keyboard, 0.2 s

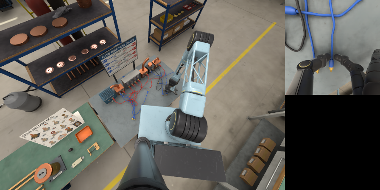R 334 1159 531, 0 100 1, 99 0 -13, 8, tips 0 -17 174, 30 123 159, 0 14 177, -30 122 159. Base. Head 5 68. Camera 1181, 0 92 38, 100 0 0

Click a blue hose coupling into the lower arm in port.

> z4 middle 0 -2 0
